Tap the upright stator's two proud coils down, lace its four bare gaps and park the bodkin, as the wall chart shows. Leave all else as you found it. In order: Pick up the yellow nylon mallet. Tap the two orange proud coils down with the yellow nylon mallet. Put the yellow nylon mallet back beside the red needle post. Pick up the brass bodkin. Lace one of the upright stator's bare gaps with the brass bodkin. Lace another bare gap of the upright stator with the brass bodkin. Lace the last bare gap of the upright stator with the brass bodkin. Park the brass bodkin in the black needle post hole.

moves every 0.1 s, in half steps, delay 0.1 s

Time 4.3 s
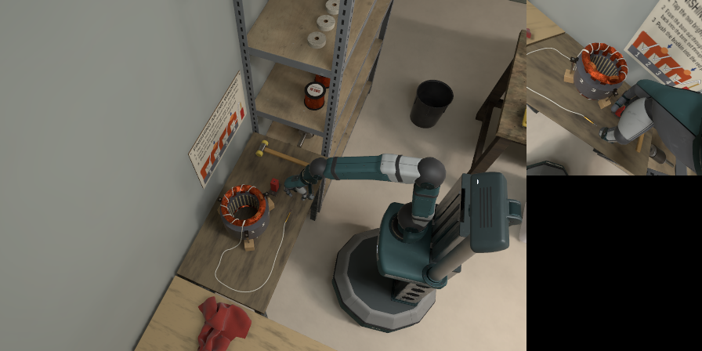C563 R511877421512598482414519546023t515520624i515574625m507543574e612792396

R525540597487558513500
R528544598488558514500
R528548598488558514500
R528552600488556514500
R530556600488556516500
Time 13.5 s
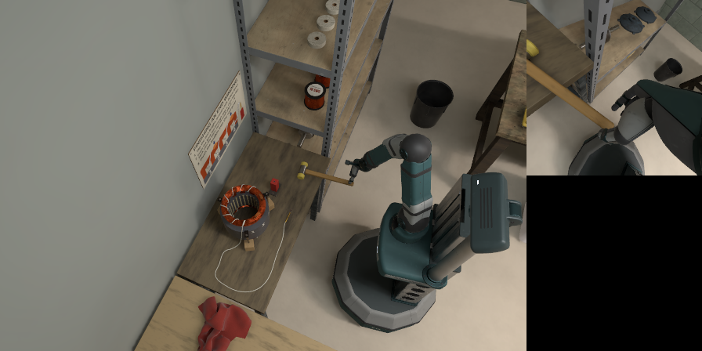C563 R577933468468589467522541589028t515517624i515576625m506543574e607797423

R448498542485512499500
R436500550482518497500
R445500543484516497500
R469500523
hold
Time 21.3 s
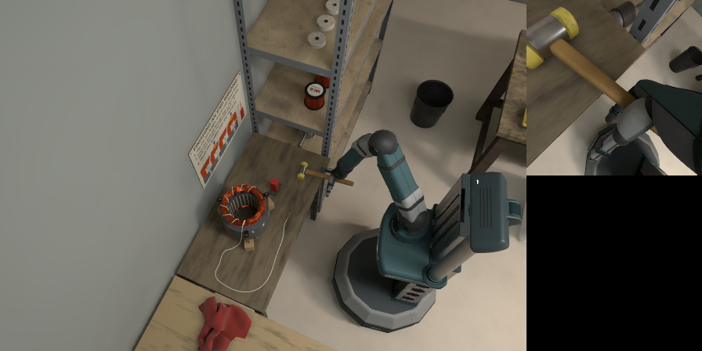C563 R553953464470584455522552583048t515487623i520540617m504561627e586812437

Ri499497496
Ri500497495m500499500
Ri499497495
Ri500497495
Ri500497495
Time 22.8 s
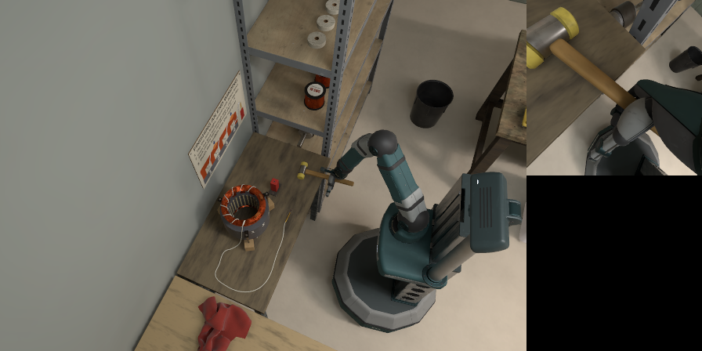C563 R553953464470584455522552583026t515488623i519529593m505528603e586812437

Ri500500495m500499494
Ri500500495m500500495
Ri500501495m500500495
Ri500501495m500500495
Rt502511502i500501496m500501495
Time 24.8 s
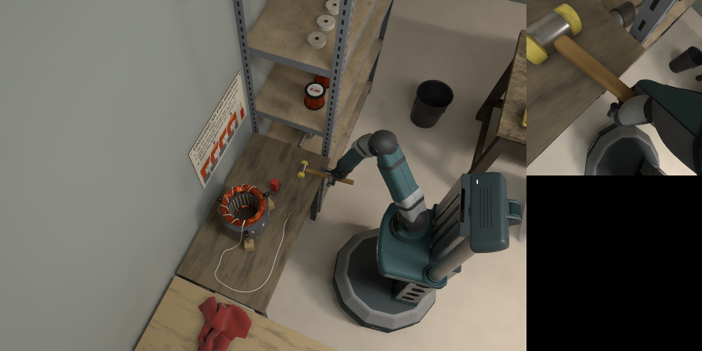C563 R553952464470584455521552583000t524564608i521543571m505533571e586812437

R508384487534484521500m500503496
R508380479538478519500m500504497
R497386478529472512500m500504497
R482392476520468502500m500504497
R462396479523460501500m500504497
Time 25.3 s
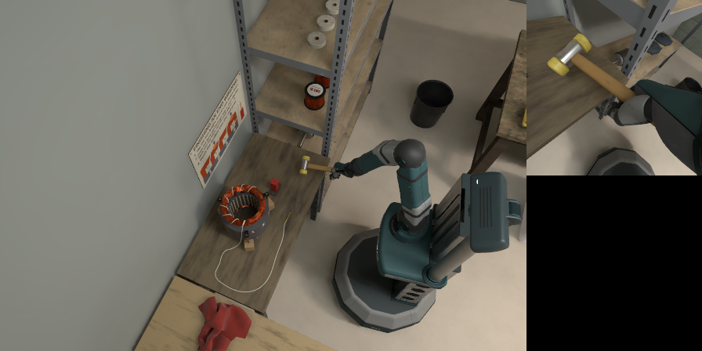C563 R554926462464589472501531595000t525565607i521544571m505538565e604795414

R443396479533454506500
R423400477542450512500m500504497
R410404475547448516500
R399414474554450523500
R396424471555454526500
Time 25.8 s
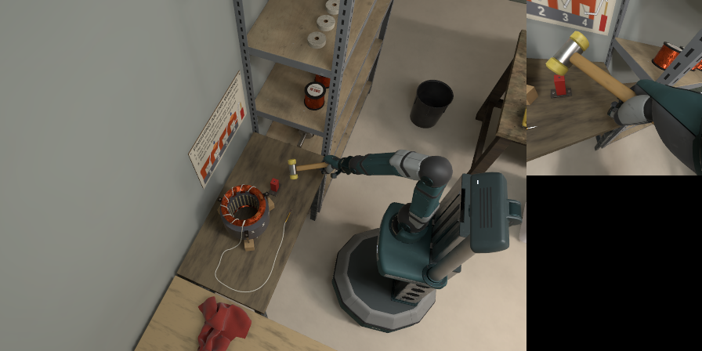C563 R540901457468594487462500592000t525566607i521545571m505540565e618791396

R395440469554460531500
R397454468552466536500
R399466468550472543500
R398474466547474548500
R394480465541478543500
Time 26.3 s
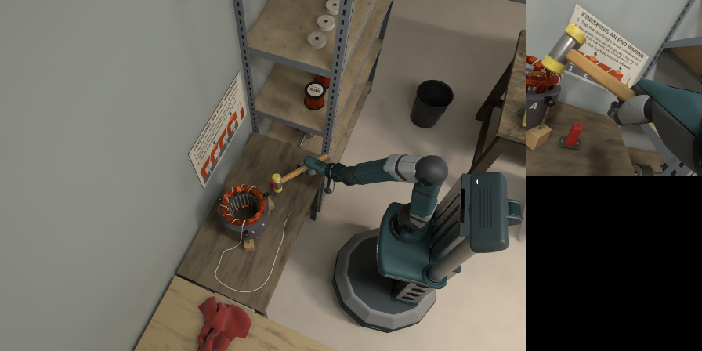C563 R514886452444581515441448562000t525566607i521545570m505541565e612792399

R388484465533480538500t506515487m500498499
R382488467528482533500m501497498
R386496467523484531500i499499493m501497497
R426500478513490519500m501499496
R468502487503496510500m500501496
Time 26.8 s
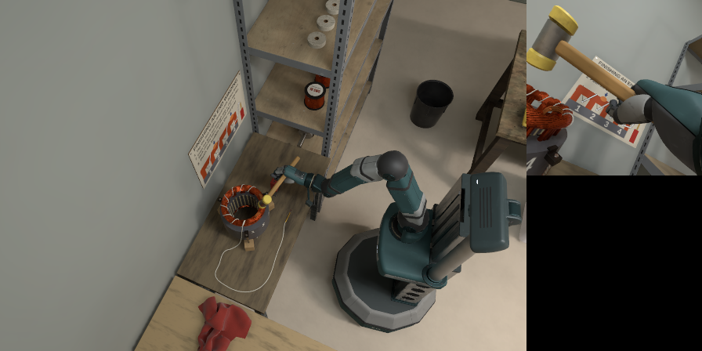C563 R486881445419554524454417532000t530567606i521545569m506538564e585801408

Rt500516486m500503496
Rt501514487m499503500
Rt501513488i499499494m499505501
Rm499506501
R497490499489500491500i499500493
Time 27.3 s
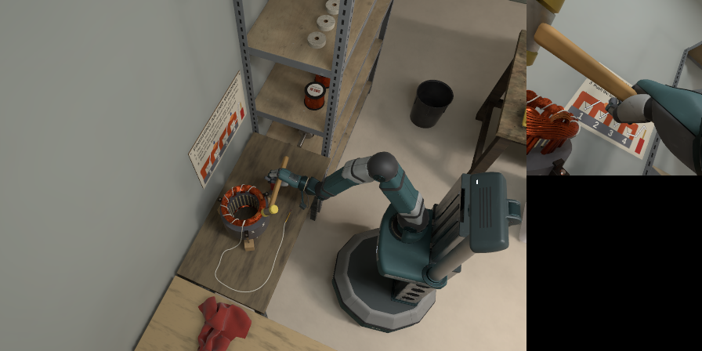C563 R482881443417550524457414529000t533569604i520545568m505540565e580803409

R489478497476498476500t499511491m500503497
R484464497466498467500m501500494
R485460494462500462500
R484462495462502460500
R483462493464502459500m500497498
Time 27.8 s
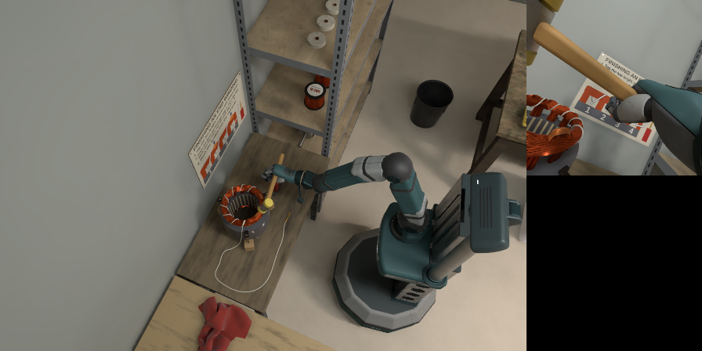C563 R479876442428568512442431544000t534570603i520546568m505542565e592797405

R487470494471502468500m500496498
R494482496484502482500m501496497
R492556507513494487500t499511491
R479670526548478480500t499511490m501501497
R476710531557474475500t499512489m500504498
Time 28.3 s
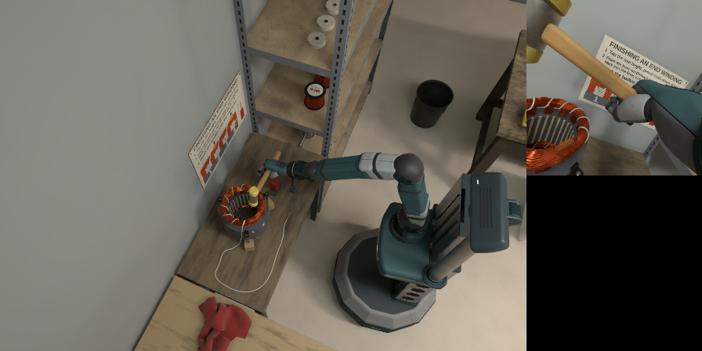C563 R477875441446584501429454553000t534570603i520545568m506537563e595796403

R496542506509496495500
R523336474456520519500
R523380480473512515500t499511490m498504500
R492590513526488489500m498504501
R471676528542480480500t498510489m498505500
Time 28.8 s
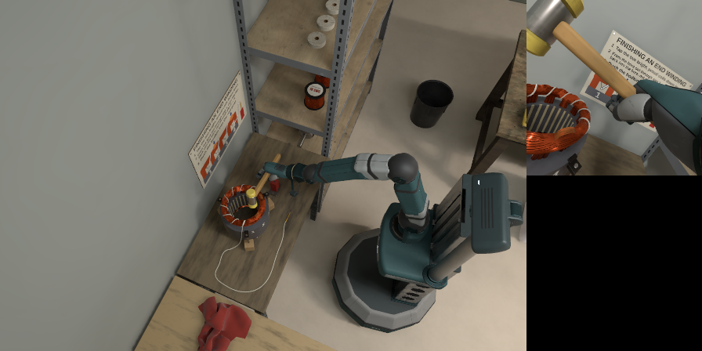C563 R478878442447585505427452549000t535573600i520546567m506540564e593796404

R494496500496502501500t498510490
R530308469450522522500m501502496
R532314471454522519500t499510489m502499494
R511422488475510508500m502496497
Rm502495497
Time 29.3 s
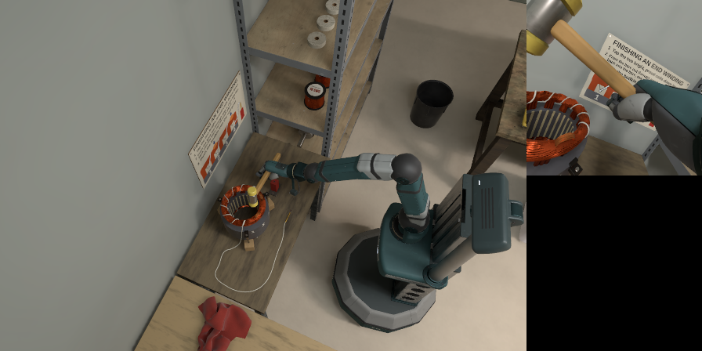C563 R478872441445584500430454554000t536575598i520545567m505542565e597795402

Rm502495498
Rm501498498
Rm499501500
R499498498m497506501
hold
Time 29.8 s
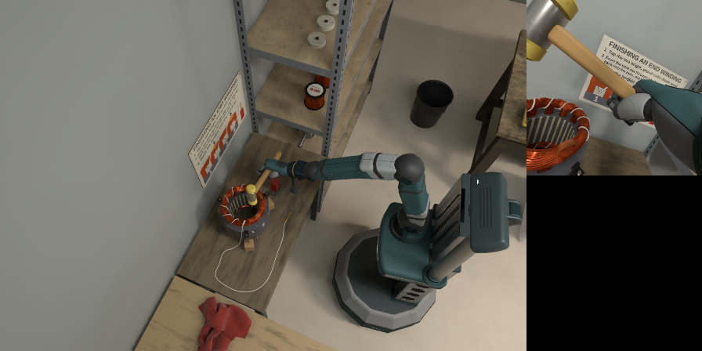C563 R477872441445583499430455556000t537576597i519545567m507537562e598795402

hold
R499498496m501500500
Rm502499499
Rm503499498
R501498497501498504500m503499498
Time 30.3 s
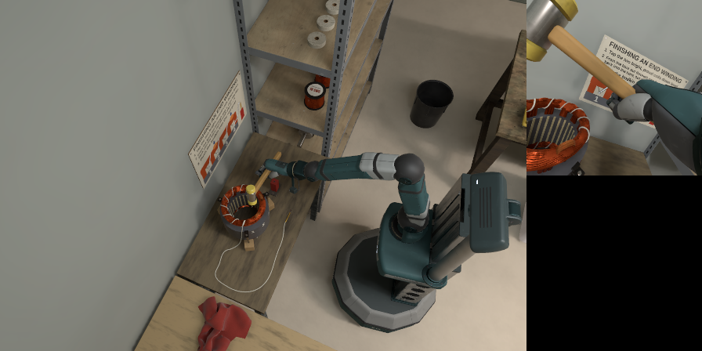C563 R477872441445584499430455556000t537576597i519545567m505540565e598795402

R505498496508498510500m502500497
R506496494510496511500m500501498
hold
R496548506516494497500
R487656523544484481500m497501501
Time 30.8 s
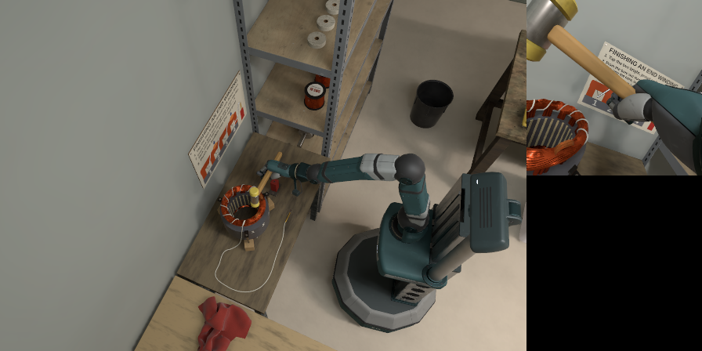C563 R478871440440580502432448552000t537576597i519545567m507539563e598795402

R481724533561478474500m496502501
R493580511520492491500m496503502
R512368477461512517500m498503500
R521336474457514518500m499503496
R504522505510496497500m502502495
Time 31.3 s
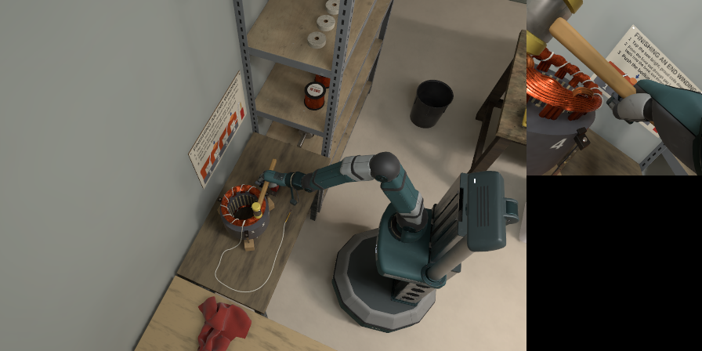C563 R476888443445582512426445540000t537576597i519544568m503542566e587799406

R481688531550482478500
R488582514520492489500m504497498
R514366479463512514500m504497497
R523336474460514519500m504500493
R502524506510496497500m502501496
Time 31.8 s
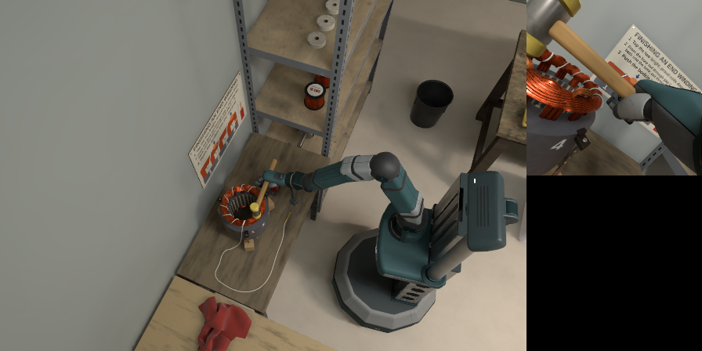C563 R476888443445583512426445540000t537576597i519544568m507539564e587799406

R481688531550482478500m499503497
R488582514520492489500m496505499
R514366479463512516500
R523334474460514519500m496505500
R502526506510496497500m498503501
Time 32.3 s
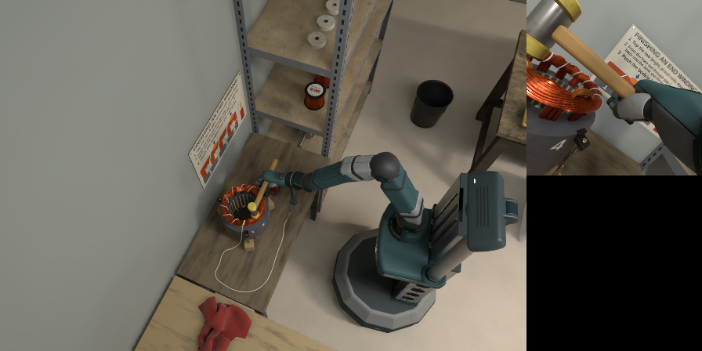C563 R476888443445583512426445540000t537577597i519544568m505540563e587799406

R478690530550482478500
R488584514520492489500m501501499
R514366479461512515500m503499497
R534298468448518521500m504500492
R534408487473510502500m501498498
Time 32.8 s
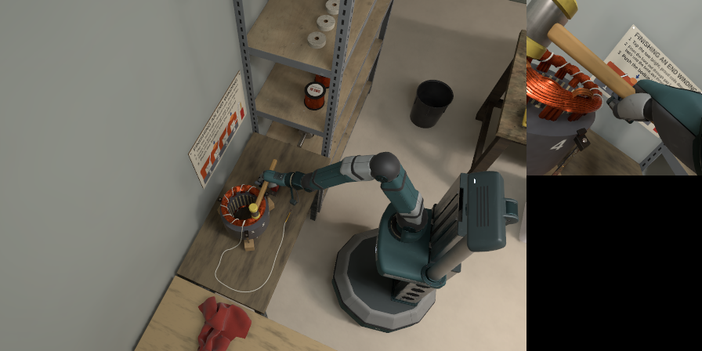C563 R476888443445583512426445540000t537577597i519544568m505542565e587799406

R527528504501498483500m500498498
R526570510515494476500m498499499
R528556508515494481500m498501499
R516528503m498502500
Rm499504500
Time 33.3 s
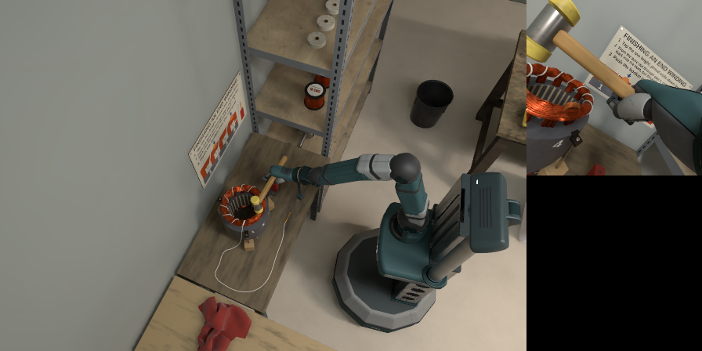C563 R484885442452587510423453543000t537577596i519544567m505539563e595796403

R501498497
hold
R496486495495502504500
R490458489488504514500
R486434483483506525500
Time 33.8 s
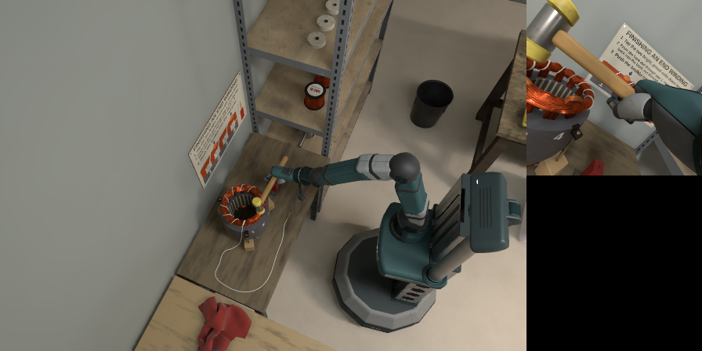C563 R485886443453588510423453543000t537577596i519544567m504541565e595796404

R486426482481506527500
R487440485484504522500m502498499
R492468490489502512500m504498498
R492536502510496499500m504497498
R488646523543486484500m504499497
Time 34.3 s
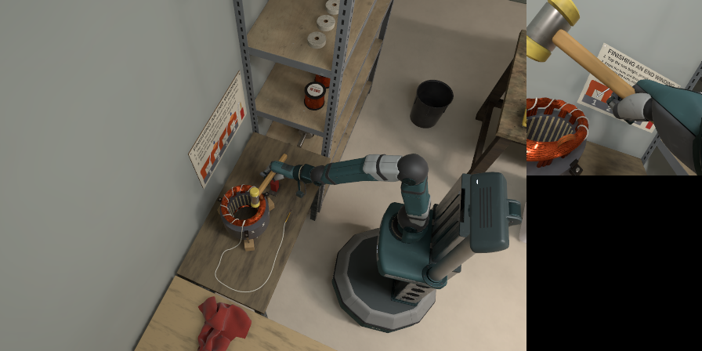C563 R481871439438579503434446552000t537577596i519544567m506540564e600794401

R485722537563480473500m501500498
R494596515526492489500m498502498
R510390480466510513500
R519316469450514522500m496505500
R506478498496502501500m497506501
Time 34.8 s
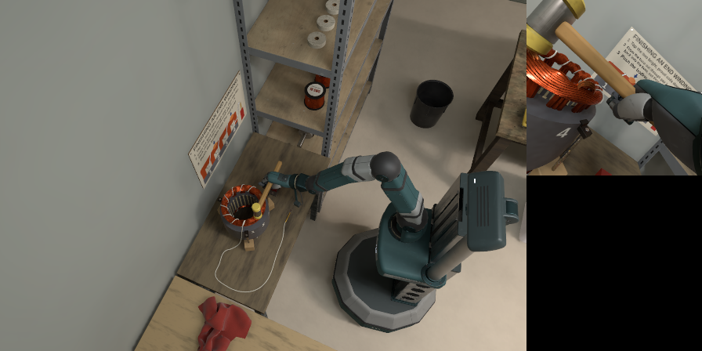C563 R479890442444581514427443538000t537577596i519544567m507539563e587799406

R485672530548486478500m497506501
R486634521535488484500
R506430487478506509500m500501498
R524294465444516522500m502500491
R531360477461512509500m503495497
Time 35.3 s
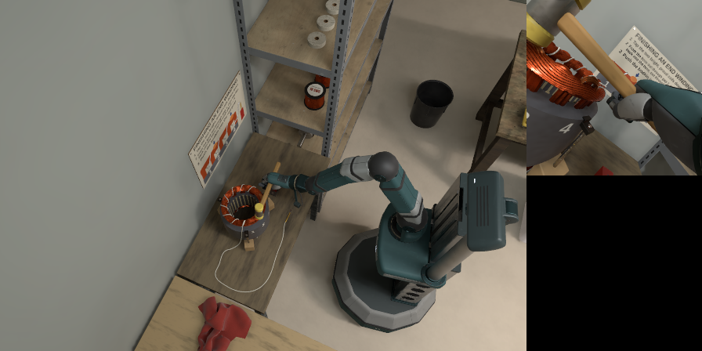C563 R479893443444581515427443537000t537577596i519544567m503544566e586800407

R529488499492502490500m504494496
R526564510514494479500m505495496
R528566510516494478500
R523540505510496484500m501501499
R509512501m497506502
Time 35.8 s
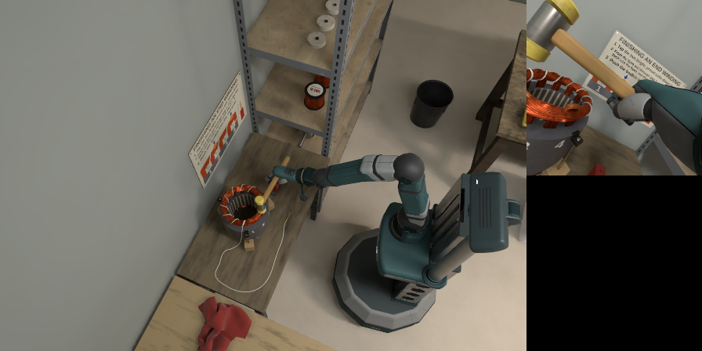C563 R487884441449586510425451544000t537577596i519544567m509536562e598795403

hold
R501498497498500501500
hold
hold
R499476517494506506500
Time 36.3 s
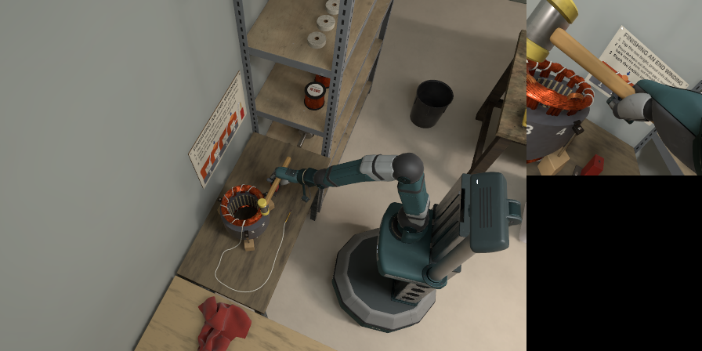C563 R488886442451587511424452543000t537577596i519544567m506541565e597795403

R500454540489514512500
R500442551486518515500
R500444552486518515500
R500446551486516515500
R502448550486516515500
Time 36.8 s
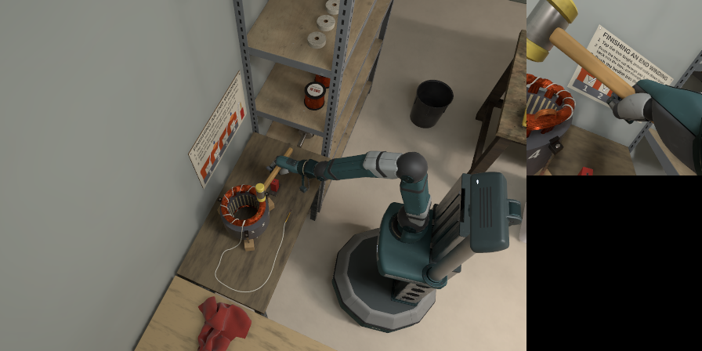C563 R488877451445583510433449554000t537577596i519544567m506541565e600794403

R502466533490510509500
R501504516500502500500
R494608521530490482500
R489714537558480466500
R492658528541486476500
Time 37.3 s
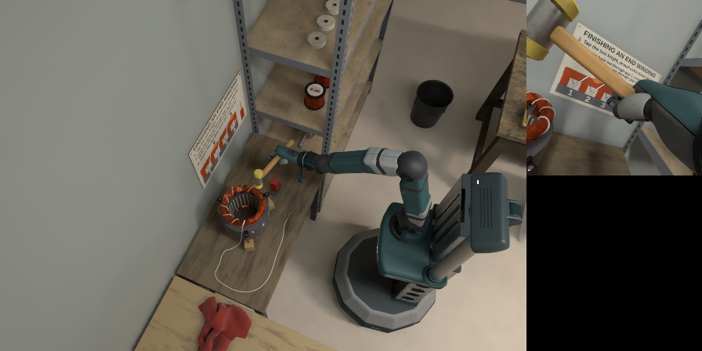C563 R487877459444581514437446556000t537577596i519544567m506541565e597795406

R503450491484506509500
R518312465452516528500m499500496
R511438490488504508500m499499495
R492646528539486477500m498499495
R486656528536486476500m499499495
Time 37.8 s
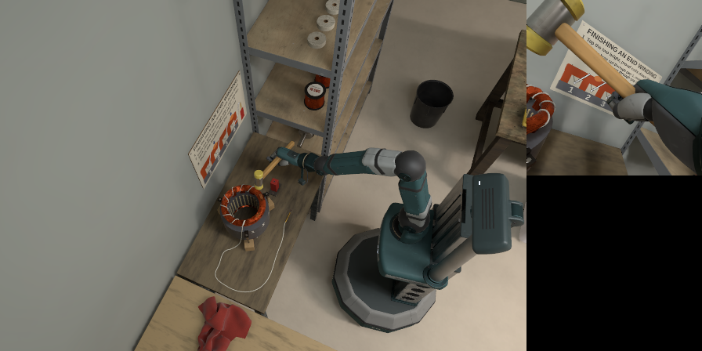C563 R488877459443581516437445555000t537577596i519544566m505540564e597796406

R501452491485504507500m500500497
R517312463452516528500m501503496
R510440491488504508500m501503502
R490650528539486477500m502505504
R486656528536486476500m501505504
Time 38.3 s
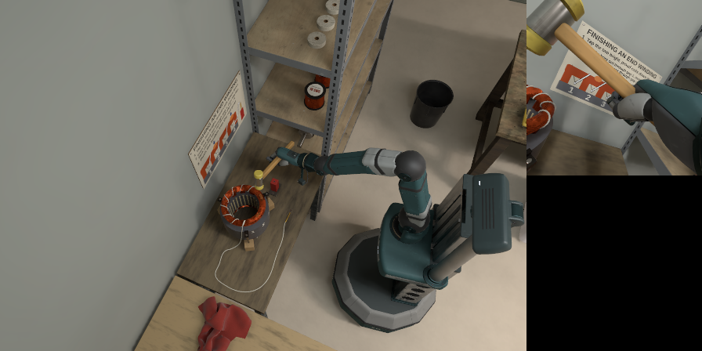C563 R488877459443581516437445555000t537578596i519544566m505539563e597796406

R501452491485504507500m501505503
R518310465452516528500m500503499
R511440490486504509500m499500496
R490652528539486477500
R486656528536486476500
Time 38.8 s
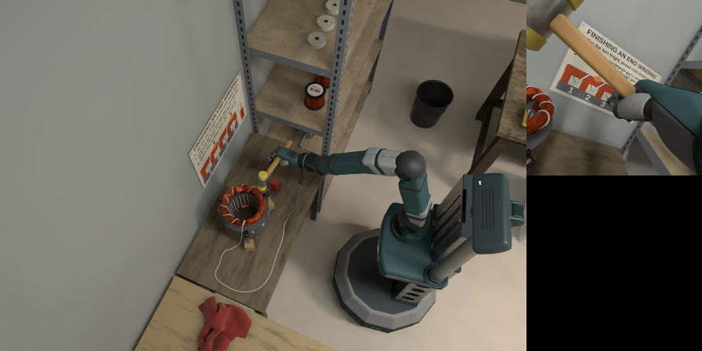C563 R488877459443581516437445555000t537578596i519544566m506544567e597796406

R501450491485504507500m500496497
R518310465452516528500m499495495
R511440490486506509500
R490650528537486478500m499497495
R486656528534486476500m500500497
